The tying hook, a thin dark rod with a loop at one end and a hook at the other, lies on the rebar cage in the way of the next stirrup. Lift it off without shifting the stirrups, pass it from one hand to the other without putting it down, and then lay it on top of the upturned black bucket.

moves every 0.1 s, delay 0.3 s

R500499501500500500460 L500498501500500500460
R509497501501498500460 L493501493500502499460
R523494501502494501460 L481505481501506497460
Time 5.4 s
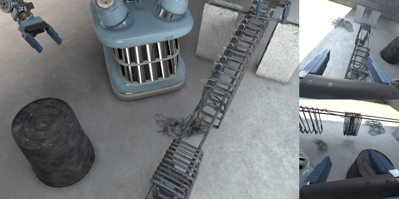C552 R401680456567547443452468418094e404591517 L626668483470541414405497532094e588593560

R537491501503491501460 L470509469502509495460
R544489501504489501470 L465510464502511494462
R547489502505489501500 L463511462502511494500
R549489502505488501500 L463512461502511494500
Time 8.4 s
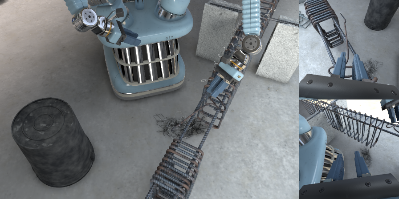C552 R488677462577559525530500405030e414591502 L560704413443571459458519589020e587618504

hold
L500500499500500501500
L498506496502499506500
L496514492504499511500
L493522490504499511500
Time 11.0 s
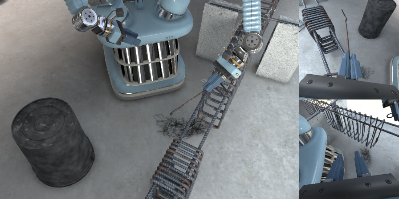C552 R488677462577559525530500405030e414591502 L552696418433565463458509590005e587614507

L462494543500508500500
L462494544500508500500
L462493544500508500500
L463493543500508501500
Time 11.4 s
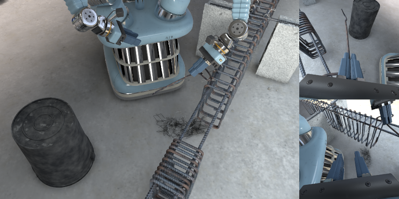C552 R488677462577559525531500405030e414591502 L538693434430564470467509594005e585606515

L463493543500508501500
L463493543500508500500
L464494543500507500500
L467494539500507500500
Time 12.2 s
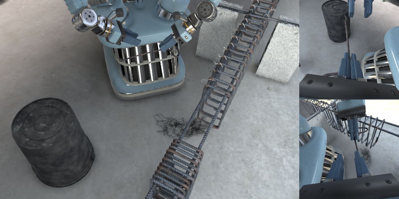C552 R488677462577559525530500405030e414591502 L510689466425564483486509599005e580595527

hold
L500498500
R501500501
R505508503
R511517504e494510482
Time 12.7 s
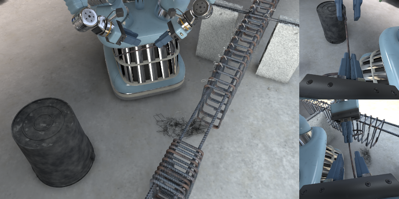C552 R488677462577559525530500405030e414591502 L508689468425564484487509599005e580595527

R514522504e494513477
R513521504500500499500e496513478
R511516504e499511483
R508511503
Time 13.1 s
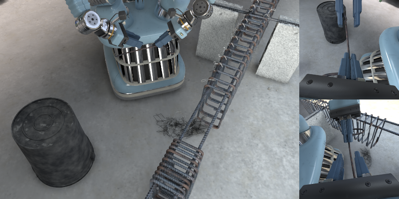C552 R492683463577559525531500405030e412594497 L508689468425564484487509599005e580595527

R505507502
R503504501
R501501501
hold
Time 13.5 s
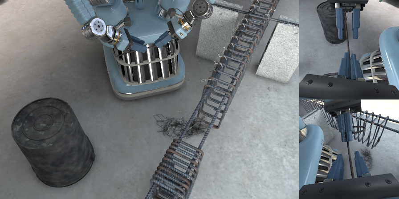C552 R495688464577558525531500405030e412597492 L508689468425564484487509599005e579595528

hold
hold
R500498500500500500470
hold
hold
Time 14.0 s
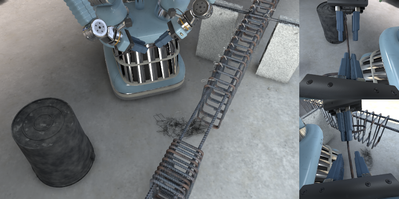C552 R495689464577559525531500405030e412597491 L508689468425564484487509599005e579595527

R500499501
hold
hold
hold
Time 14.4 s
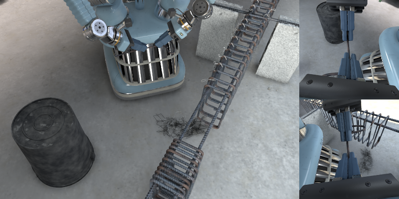C552 R495689464577559525531500405005e412597491 L508689468424564485487509599005e579595527

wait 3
R501499501
hold
hold
L500498500499500500521
hold
R500498501
L500499501
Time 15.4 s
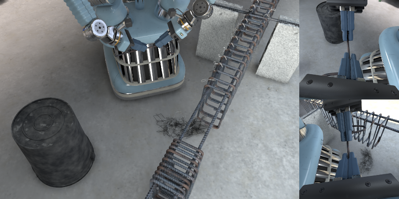C552 R496689464577558525531500405005e412597491 L508689468425564485487509599012e579595527

L504492502500499500500
L511479504
R493499496500503500500 L520468506
R481500488500509500500 L527463508
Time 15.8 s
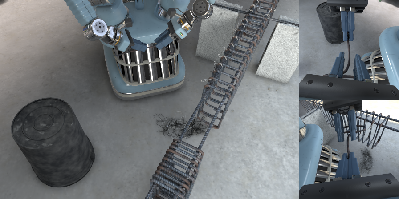C552 R496689464577559525531500405005e412597491 L508688468425564484487509599026e579594528

R469501479500515500500 L530465508500500500540
R461502473500519500500 L529470507500500500540
R457504470500520501500 L522479505500500500540
R455505469500521501500 L512489503500500500540
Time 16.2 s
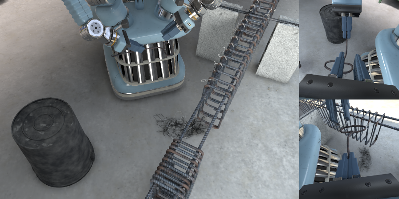C552 R489689460579559517521500402005e410596494 L518675471425564483486510599026e577589542

R455506469500521501500
R455506470500521501500
R454508470500521501500
R455508471500521500500
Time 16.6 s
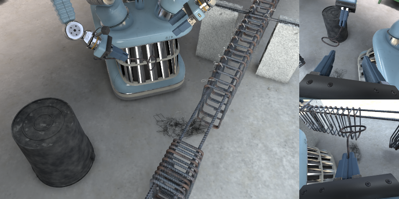C552 R472692448580559495493501400005e407595499 L524670472425564483486510599080e576587547

R454510470500521500500
R454510471500521501500
R454511471500521501500
R454512471500522501500
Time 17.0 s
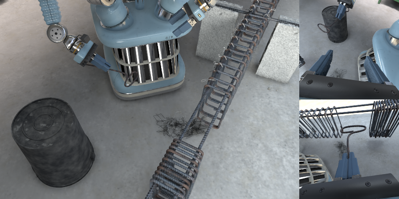C552 R454696436575560472465501406005e403597501 L523670472425564483486510599080e576587547

R454513471500522500500
R454514472500521501500e484513496
R454515472500521501500
R454515472500521501500
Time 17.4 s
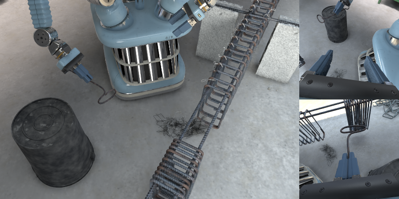C552 R436701425564561453440501420005e399600499 L523670472425564483486510599080e576587547

R454516472500522500500
R454517472499522501500
R455517474499521501500
R455518474500521501500
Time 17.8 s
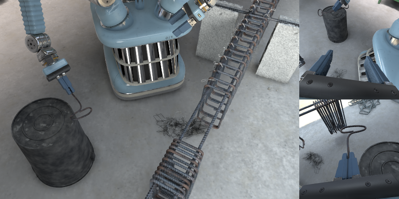C552 R418708413547562437420501441005e393606497 L523670472425564483486510599080e576587547

R456518475500521500500
R459517477500519501500
R470512484500514501500
R485505491
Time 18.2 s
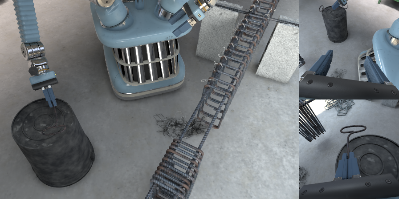C552 R400716403527562427406501465005e388614493 L523670472425564483486510599080e576587547

R497500497499503500500
hold
hold
hold
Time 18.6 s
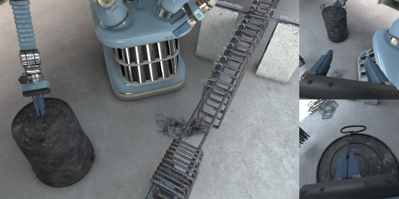C552 R392720399517562424403500478005e387618490 L523670472425564483486510599080e576587547

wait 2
R500496500
hold
R500496500
R501497500
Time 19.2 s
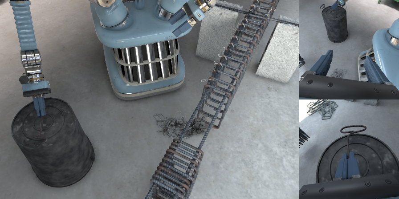C552 R392719399517562423402500478005e387617489 L523670472425564483486509599080e576587547

hold
hold
R500506502
R501514502
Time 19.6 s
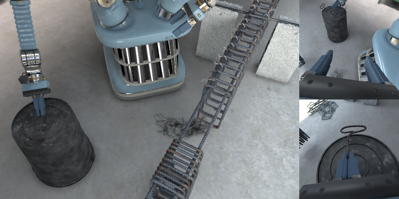C552 R393719398517562423402500478005e387617490 L523670472425564483486509599080e576587547

R501519502
R501517502
R500513502
R501509501
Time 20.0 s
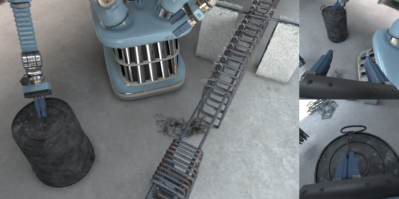C552 R393724399517562423402500478005e387620487 L523670472425564483486509599080e576587547

R500504501
R501502501
hold
R500499501500500500500
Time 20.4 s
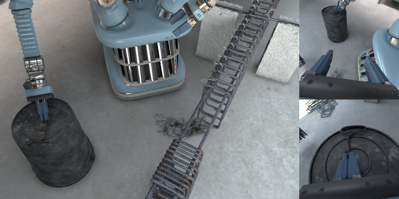C552 R393729399517562423402500478005e386624485 L523670472425564483486509599080e576587547

hold
hold
hold
hold
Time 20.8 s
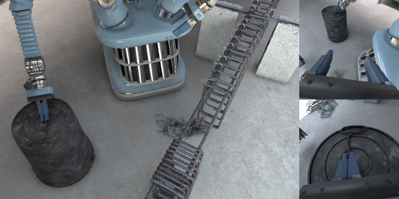C552 R393729399518561423402500478005e385624485 L523670472425564483486509599080e576587547

hold
R500499501
hold
hold
R500499501501500500525
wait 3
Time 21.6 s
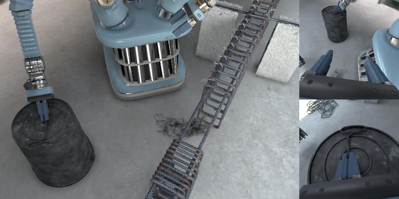C552 R393729399518561423402500478005e385624485 L523670472425564483486509599080e576587547

hold
hold
R500489501
R500471503e503481514
R499453508500500500540e507468525
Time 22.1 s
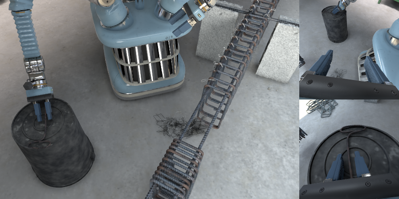C552 R393729399518561423402500478030e385624485 L523670472425564483486509599080e576587547

R497446517500500500540
R495448524500500500540
R495454526500500500532
R496466521
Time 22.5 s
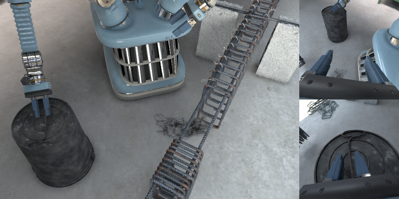C552 R392718401517562423402500478041e388613494 L523670472425564484486509599080e576587547

R498482512
R500494504
hold
hold
